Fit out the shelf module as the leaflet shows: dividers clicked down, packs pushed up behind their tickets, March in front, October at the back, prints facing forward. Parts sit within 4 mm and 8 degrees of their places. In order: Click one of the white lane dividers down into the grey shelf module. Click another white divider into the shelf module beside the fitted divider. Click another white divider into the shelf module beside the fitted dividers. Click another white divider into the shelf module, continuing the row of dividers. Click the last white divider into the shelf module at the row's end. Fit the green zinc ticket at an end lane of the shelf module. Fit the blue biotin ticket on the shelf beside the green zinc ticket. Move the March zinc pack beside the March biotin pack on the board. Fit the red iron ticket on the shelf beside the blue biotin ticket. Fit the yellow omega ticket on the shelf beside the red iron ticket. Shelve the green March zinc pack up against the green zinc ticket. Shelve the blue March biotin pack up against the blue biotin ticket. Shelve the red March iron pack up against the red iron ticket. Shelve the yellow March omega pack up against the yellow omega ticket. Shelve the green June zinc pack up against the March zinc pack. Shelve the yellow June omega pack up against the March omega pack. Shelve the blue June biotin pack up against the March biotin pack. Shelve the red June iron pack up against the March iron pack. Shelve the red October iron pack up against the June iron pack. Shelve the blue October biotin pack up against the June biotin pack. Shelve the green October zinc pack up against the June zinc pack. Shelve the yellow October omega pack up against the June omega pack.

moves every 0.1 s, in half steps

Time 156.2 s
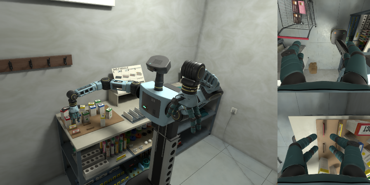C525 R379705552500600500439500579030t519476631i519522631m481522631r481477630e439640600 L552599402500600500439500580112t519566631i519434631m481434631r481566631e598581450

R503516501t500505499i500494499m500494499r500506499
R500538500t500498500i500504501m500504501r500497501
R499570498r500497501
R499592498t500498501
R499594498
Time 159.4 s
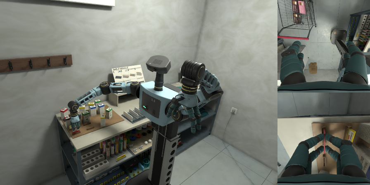C525 R379727552500600500440500580000t519496631i519509630m481508631r481495630e439647595 L552599402500600500439500580112t519566631i519434631m481434631r481566631e599581450

R506374499
R518362501
R550374504
R587398509501498497500
R624438512501496497500
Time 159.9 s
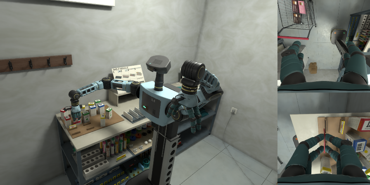C525 R385702552499600500440500580000t519496631i519509630m481508631r481495630e441639605 L552599402500600500439500580112t519566631i519434631m481434631r481566631e598581450

R644468514501494497500
R655488514501494497500
R658496515501494497500
R655500514
R648500513500496496500
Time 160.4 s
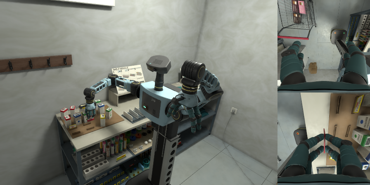C525 R415698555498600500437499578000t519496631i519509630m481508631r481495630e452638622 L552599402500600500439500580112t519566631i519434631m481434631r481566631e598581450

R623500511500496496500
R595500508500496496500
R558502507
R530502504
hold
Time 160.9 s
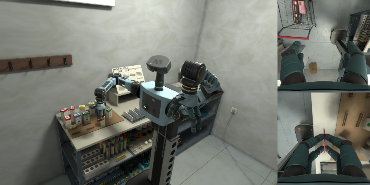C525 R433698557499600500435499576000t519496631i519509630m481508631r481495630e459638628 L552599402500600500439500580112t519566631i519434631m481434631r481566631e598581450

hold
hold
hold
B498500500
B492500500
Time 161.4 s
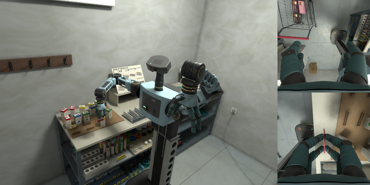C525 R433698557500600500435500576000t519496631i519509630m481508631r481495630e459638629 L552599402500600500439500580112t519566631i519434631m481434631r481566631e598581450

B483500500
B473500500
B464500500
R507496506 B456500500
B449500501
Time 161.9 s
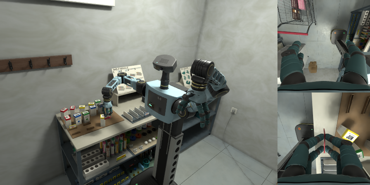C525 R447698568500600500435500576000t519496631i519509630m481508631r481495630e471638638 L567599413500600500439500580112t519566631i519434631m481434631r481566631e611581460

B442500501
B437500500
B433500500
Rt500519489i500470480m500470479r500525483 B430500500
B428500500
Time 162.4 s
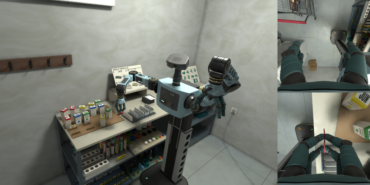C525 R474698588500600500435500576000t519496631i519508630m481508631r481495630e497638658 L594599433500600500439500579112t519566631i519434631m481434631r481566631e637581480

B427500500
B428500501
B430500501
B434500500
B438500500
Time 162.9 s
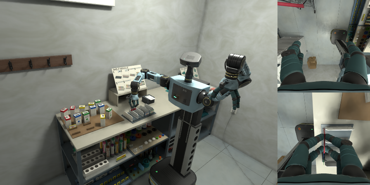C525 R504698610500600500435500576000t519496631i519508630m481508630r481495630e526638680 L623599456500600500439500579112t519566631i519434631m481434631r481566631e666581502

B443500500
B450500500
B458500500
B466500501
B475500501
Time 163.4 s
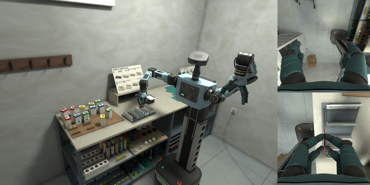C525 R522698624500600500435500576000t519496631i519508630m481508630r481495630e546638695 L642599470500600500439500579112t519566631i519434631m481434631r481566631e686581517

B484500500
hold
hold
hold
hold
